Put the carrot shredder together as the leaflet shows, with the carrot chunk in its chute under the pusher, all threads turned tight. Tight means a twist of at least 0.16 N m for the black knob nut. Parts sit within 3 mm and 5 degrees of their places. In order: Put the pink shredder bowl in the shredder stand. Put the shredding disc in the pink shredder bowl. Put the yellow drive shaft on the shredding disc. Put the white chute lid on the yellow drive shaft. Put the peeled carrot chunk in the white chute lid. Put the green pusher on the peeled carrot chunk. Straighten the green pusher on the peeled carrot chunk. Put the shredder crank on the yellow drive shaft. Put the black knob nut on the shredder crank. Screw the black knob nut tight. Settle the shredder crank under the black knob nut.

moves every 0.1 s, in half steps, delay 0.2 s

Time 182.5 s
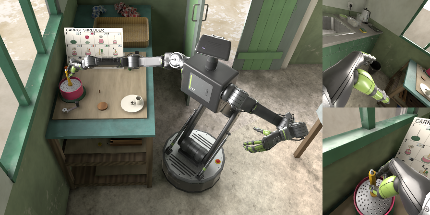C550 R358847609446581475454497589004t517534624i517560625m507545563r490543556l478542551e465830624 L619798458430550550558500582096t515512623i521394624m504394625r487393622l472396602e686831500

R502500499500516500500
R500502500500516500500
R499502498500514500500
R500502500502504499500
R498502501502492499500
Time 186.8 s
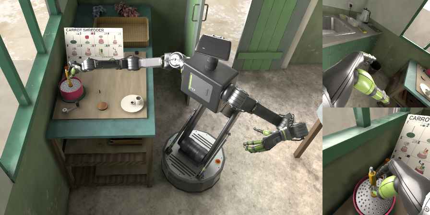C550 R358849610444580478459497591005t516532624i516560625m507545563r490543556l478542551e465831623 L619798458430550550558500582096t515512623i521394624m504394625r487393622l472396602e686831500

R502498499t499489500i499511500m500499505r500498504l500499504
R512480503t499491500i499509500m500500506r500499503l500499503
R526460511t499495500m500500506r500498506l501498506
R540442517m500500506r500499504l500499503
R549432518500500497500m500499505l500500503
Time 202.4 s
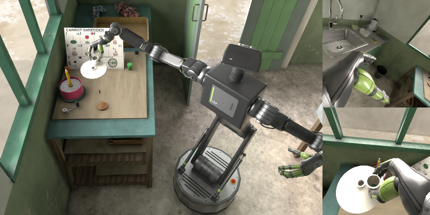C550 R408804603488587452403499524034t515521624i524570626m507570625r490543556l478542551e504799612 L644778415429550550558500582096t515512623i521394624m504394625r487393622l472396602e711811457

hold
hold
hold
R500498497 B499498501
Rt503520495i498489497m499492498 B496491505
B491481510
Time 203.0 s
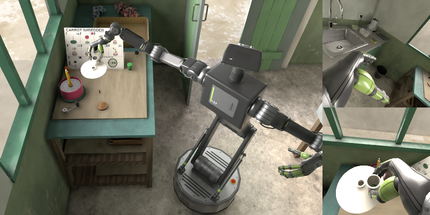C550 R408804603488587452403499524034t515521624i524570626m507570625r490543556l478542551e503799612 L644778415429550550557500582096t515512623i521394624m504394625r487393622l472396602e711811458

B486471514
B482463518
Rt502521495 B479455523
B476448526
B474444528
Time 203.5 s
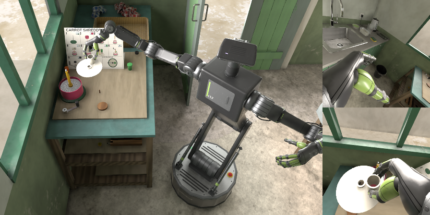C550 R397804608490587452402499519034t516521624i523570626m506570625r490543556l478542551e492799622 L644778434427550546553500585096t515512623i521394624m504394625r487393622l472396602e708811481

B473442529
B473440530
B473442529
B474444528
B476449526
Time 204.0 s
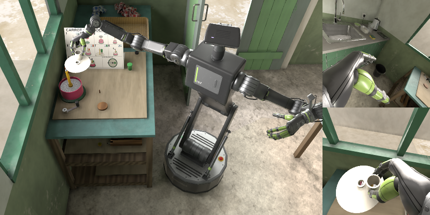C550 R376804617496587451400499508034t516521624i523570626m506570625r490543556l478542551e468799641 L639778471422550537543500590096t515512623i521394624m504394625r487393622l472396602e698811524

B479455523
Rt501521495 B482462519
B486470515
B491480510
B496490505
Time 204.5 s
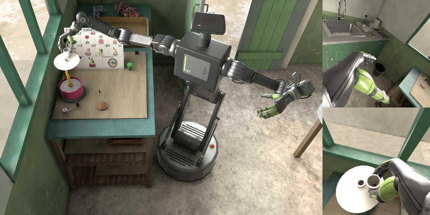C550 R359804621500587451400500499034t516521624i523570626m506570625r490543556l478542551e449799653 L634777498419550531535500594096t515512623i521394624m504394625r487393622l472396602e688811555

hold
hold
hold
hold
hold
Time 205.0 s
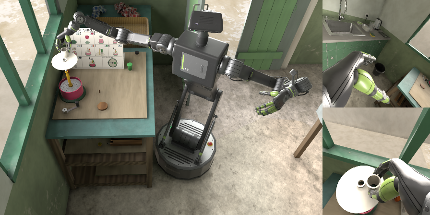C550 R358803620500587451400499499034t515521624i523570626m506570625r490543556l478542551e447799654 L634778499419550530535499594096t515512623i521394624m504394625r487393622l472396602e687811558

hold
hold
hold
R502498496t500521495m501492498
R499510496
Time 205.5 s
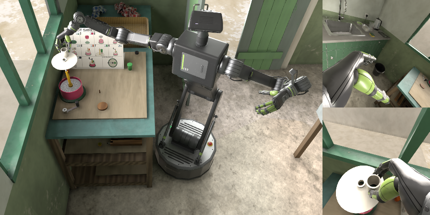C550 R357804621500587451400500499034t515521624i523570626m506570625r490543556l478542551e447799654 L633778500419550530535500594096t515512623i521394624m504394625r487393622l472396602e687811558

R496526495
R496538495
R496544495t502520495
R498538494
R500528497
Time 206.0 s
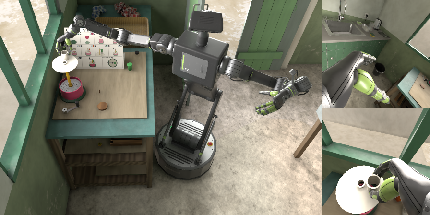C550 R356812620500587451400500499034t514521624i524570625m507570625r490543556l478542551e448803654 L633778500419550530535500594096t515512623i521394624m504394625r487393622l472396602e687811558

R502512499
hold
Rt503519495
hold
R500496497500498500500
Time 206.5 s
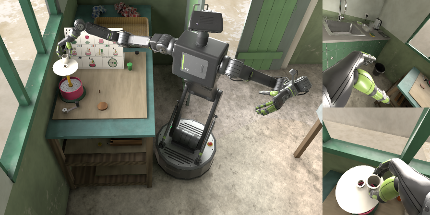C550 R356816620500587451400499499034t514521624i524570625m507570625r490543556l478542551e449806654 L633778500419550530535500594096t515512623i521394624m504394625r487393622l472396602e687811558

Rt503521495
R500504500497500500500t503522494i499488497m499491497
R500516500493500498500
R498526501492500496500
R498530501493500498500t502523494
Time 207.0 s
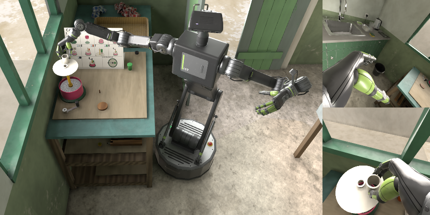C550 R356818620501586449400500498034t515521624i524570626m506570625r490543556l478542551e449807654 L633778500419550530535500594096t515512623i521394624m504394625r487393622l472396602e687811558

R500530500m500491497
R502522499
R502512499
hold
hold
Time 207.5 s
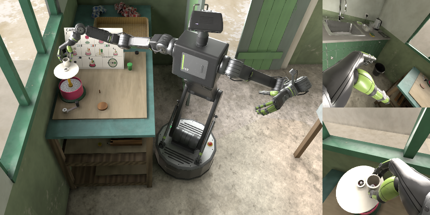C550 R356825621502584446400501498034t515521624i524570626m506570625r490543556l478542551e450810653 L633778500419550530535500594096t515512623i521394624m504394625r487393622l472396602e687811558

Rt502522495i498488497
hold
hold
hold
R500496497
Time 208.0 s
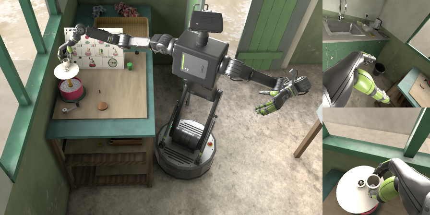C550 R356825621502584446400501498034t515521624i524570625m506570625r490543556l478542551e450810653 L633778500419550530535500594096t515512623i521394624m504394625r487393622l472396602e687811558

Rt502521495m500492498
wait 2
R500500500497500500500i499489497
R500504500
R500506500497500500500t501520495
R502508499497500500500
R502508499
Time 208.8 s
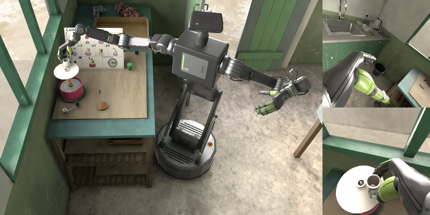C550 R356826621502584445400501498034t515521624i524570625m507570625r490543556l478542551e450811653 L633778500419550530535500594096t515512623i521394624m504394625r487393622l472396602e687811558

R500506497
R500504497
hold
hold
R502498499
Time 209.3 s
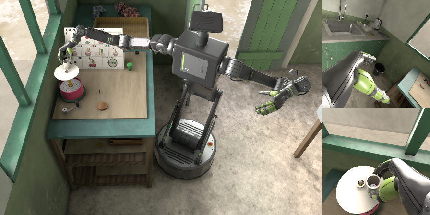C550 R356828621502583444400502498034t515521624i524570625m507570625r490543556l478542551e450812653 L633778500419550530535500594096t515512623i521394624m504394625r487393622l472396602e687811558

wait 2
R502512499
R502530499502502499500
R502546499t503520495
R500552497e510518503
R500558497501500502500
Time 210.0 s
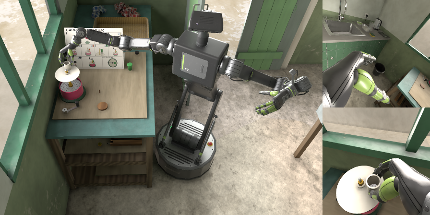C550 R356834621502584445400502499034t515521624i524570625m507570625r490543556l478542551e452814652 L633778500419550530535500594096t515512623i521394624m504394625r487393622l472396602e687811558

R502560499
R502556499t502521494i498488497
R500548497
R500534497
R502522499t502523494i498487497m499491497
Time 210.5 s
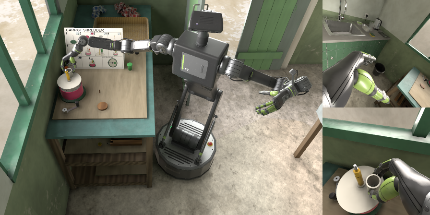C550 R356850621502584446400502499034t516521624i524570625m507570625r490543556l478542551e454820651 L633778500419550530535500594096t515512623i521394624m504394625r487393622l472396602e687811558

R502510499t502524494m499490497
hold
hold
hold
R500498500t501522494m500491497
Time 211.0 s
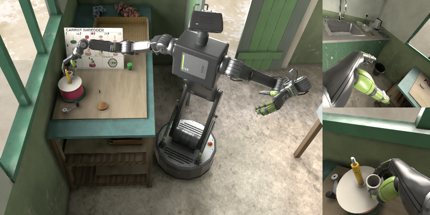C550 R356853621502584446400501499034t516521624i523571626m506570625r490543556l478542551e454821651 L633778500419550530535500594096t515512623i521394624m504394625r487393622l472396602e687811558

R500502500497498502500
R500504500495496504500
R502506499
R500506497
R499508498
R500506500
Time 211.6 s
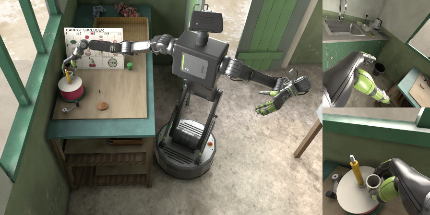C550 R356855621502583444400500497034t515521624i523570626m506570625r490543556l478542551e454822650 L633778500419550530535500594096t515512623i521394624m504394625r487393622l472396602e687811558

hold
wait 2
Rt501511498i499494499m500496499
Rt501500500i500499500m500499500
Rt500498500i500502500m500502500
R500498497t500497500i500504500m500504500
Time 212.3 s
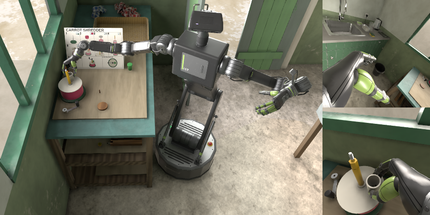C550 R356856621502583444400500497035t515521624i523571626m506570625r490543556l478542551e454823650 L633778500419550530535500594096t515512623i521394624m504394625r487393622l472396602e687811558

Rt500491500i500512500m500511500r500499502l500499501
R500494500t500491500m500510500r500497503l500498505
R500478513t500495500i500506499r500499505l501498505
R499458526r500499503l501498504
R500450533r500500502l501500504
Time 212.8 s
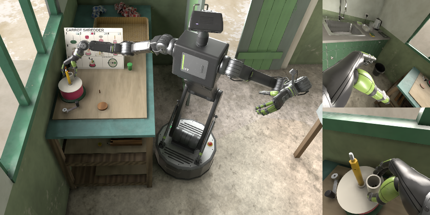C550 R356856622502583444400500497056t515511624i523582626m506581625r490541559l478540554e454822650 L633778500419550530535500594096t515512623i521394624m504394625r487393622l472396602e687811558

R500454530r500500502l500501503
R500470517r500500502l500500503
Rr500500502
Rr500500502
Rr500500502
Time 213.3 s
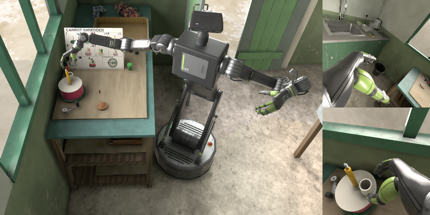C550 R356845629502583444400500497057t515511624i523582625m506582625r490541563l479539559e453818653 L633778500419550530535500594096t515512623i521394624m504394625r487393622l472396602e687811558

Rr500500502
hold
Ri500501500m500499500
Rt500495501i499507502m499490497
Rt500487501i496515501m499471480
Rt500481499i494519499m500466462
Rt500483498i494514497m501476460
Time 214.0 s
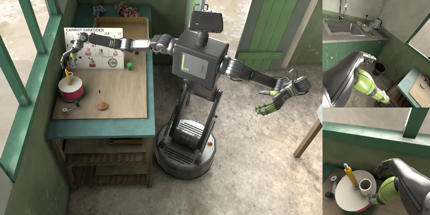C550 R356846628502583444400500497060t515505625i522591627m505567618r490541566l479539560e453817653 L633778500419550530535500594096t515512623i521394624m504394625r487393622l472396602e687811558

hold
hold
Ri499501500m500500494
hold
hold
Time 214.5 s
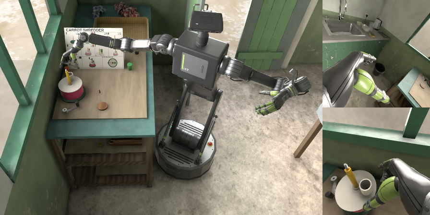C550 R356846628502583444400500497072t515488623i516606624m506543577r490541566l479539560e453817653 L633778500419550530535500594096t515512623i521394624m504394625r487393622l472396602e687811558

R500480517500506500500t500514502i500491502
R499464536500514500500t500517501i500488501
R498468544498524501500i500489500
R499484541496532501500t500510500i500493499
R496498535496536501500t500512500i500490499
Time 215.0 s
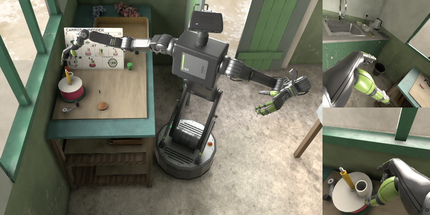C550 R355840635496582444400499507049t515504624i515592626m506544574r490541566l479539560e455818656 L633778500419550530535500594096t515512623i521394624m504394625r487393622l472396602e687811558

R496508528497538500500t500507500i500488500
R498514524496538501500t500504500i500495500
R498514524496538501500t500503500i500495500
R498516527497538502500
R496516525497538502500t500504500i500493500m500500499l500500499
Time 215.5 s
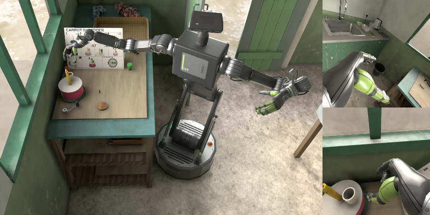C550 R354842644475580445409500541033t515514624i515580625m506544574r490541566l479539560e462825658 L633778500419550530535500594096t515512623i521394624m504394625r487393622l472396602e687811558

R496518525497538502500t500501500i500499500m500499500l500501500
R495518526497536502500m500500501e512518496
R495520526497536502500m500500501
R496524528497538502500
R494526529498538504500l500499500
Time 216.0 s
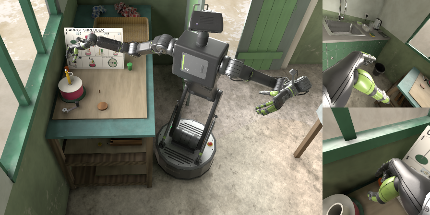C550 R352848652455577455428499570029t515516624i515577625m506543575r490541566l478540560e466831657 L633778500419550530535500594096t515512623i521394624m504394625r487393622l472396602e687811558

R494534532498538504500
R492546539498538504500
R493558543500534503500
R493554538500526503500
R493540528501518502500
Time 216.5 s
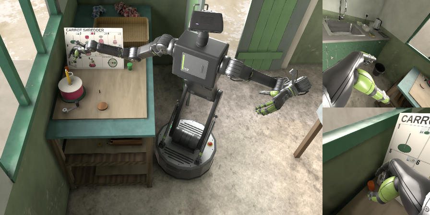C550 R350859663440575471456499590029t515516624i515577625m506543575r490541566l478539560e466836650 L633778500419550530535500594096t515512623i521394624m504394625r487393622l472396602e687811558

R497522512500510500500
hold
hold
hold
R488512494
R476526488
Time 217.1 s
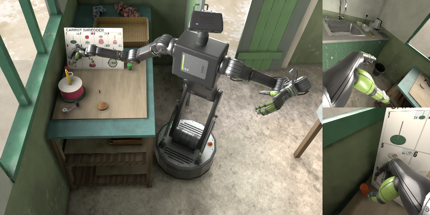C550 R349864667437574476464499593029t515516624i515577625m506543575r490541566l478539560e465837647 L633778500419550530535500594096t515512623i521394624m504394625r487393622l472396602e687811558

R467536482
R461542482
R465538484
R473528488
R484518492
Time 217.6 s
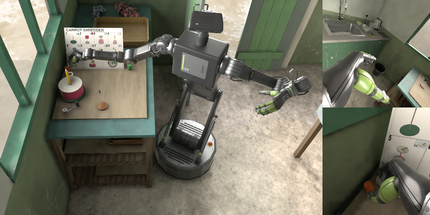C550 R342873664437574476464499593029t515516624i515577625m506543575r490541566l478539560e455830640 L633778500419550530535500594096t515512623i521394624m504394625r487393622l472396602e687811558

R491508494
R496502498
hold
hold
hold
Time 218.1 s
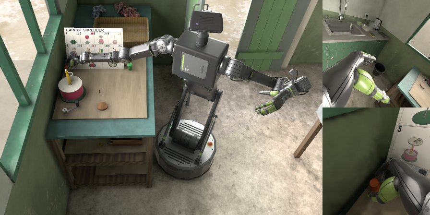C550 R338877663437574476464499593029t515516624i515577625m506543575r490541566l478539560e451825637 L633778500419550530535500594096t515512623i521394624m504394625r487393622l472396602e687811558

Rt500512500i500488500
hold
Rt500508500i500492500
Rt500505499i500496499m500500499l501501499
Rt501508498i501492498m500500497r500500497l501501498
Rt501510497i501489497l501500497
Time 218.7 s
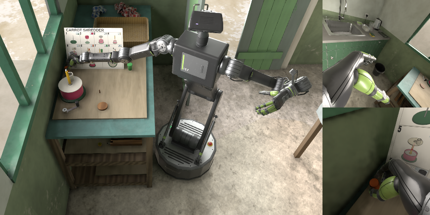C550 R338877663437574476464499593015t515526625i515568626m506543575r490541566l478539560e451825637 L633778500419550530535500594096t515512623i521394624m504394625r487393622l472396602e687811558

Rm500500497r500500497l501500497
Rt501510497i501489497m500500497r500500497
R500498497m500500497r500500497l500500498
Rm500500497r500500497l500500498
Rt501510498m500500497r500500497l500500498
